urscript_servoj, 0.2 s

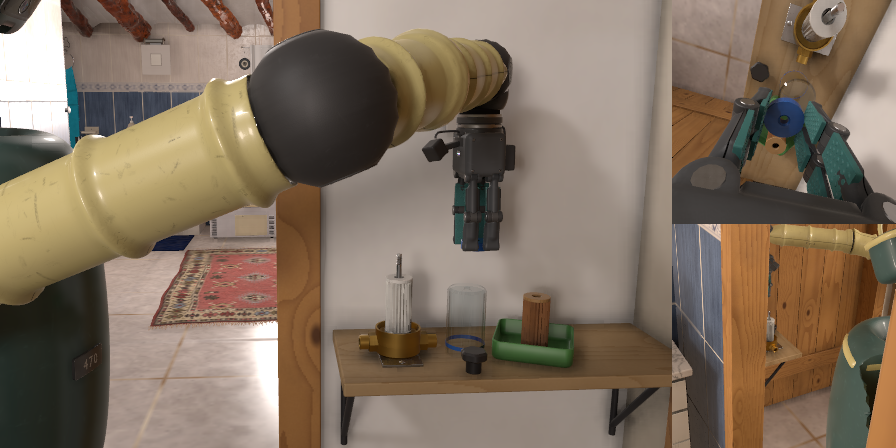R joints 113 3 90 82 112 94 -117, 673 253 1007, 1 0 -100, -28 96 -1, 37. Torso joints 442. Camera 665 -703 1194, -20 96 -18, 98 20 0
servoj([1.9659, 0.0469, 1.5687, 1.4243, 1.9466, 1.6449, -2.0396])
rq_move(170)
set_torso([0.442])

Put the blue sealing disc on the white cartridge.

servoj([1.9836, 0.0761, 1.6014, 1.5441, 1.9769, 1.6449, -2.0199])
rq_move(193)
